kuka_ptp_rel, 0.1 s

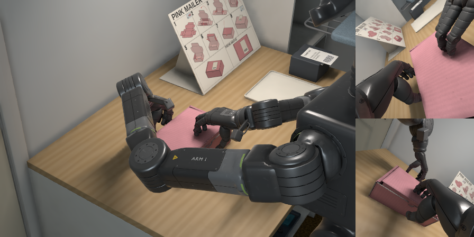R joints 48 22 -70 127 -4 -98 68, 431 -16 83, 32 3 -95, 95 8 32, 61, tips 15 13 125, 21 87 125, 4 89 126, -13 82 122, -27 84 109. L joints 74 16 -66 60 89 -66 -45, 592 19 62, 0 0 -100, -19 98 0, 53, tips 15 -13 125, 21 -80 125, 4 -81 125, -12 -81 122, -27 -83 109. Torso joints 239. Base. Camera -302 944 1044, 54 -60 -59, -75 -67 0

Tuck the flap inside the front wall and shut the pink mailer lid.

R: PTP_REL {A1 -0.17, A2 0.23, A3 -0.04, A4 0.10, A5 -0.12, A6 0.17, A7 0.05}
R: GRIP(58.0)
R: SET_index({index_x 0.1, index_y -4.5, index_z 0.2})
R: SET_middle({middle_x -1.0, middle_y -0.8, middle_z 0.2})
L: GRIP(51.9)
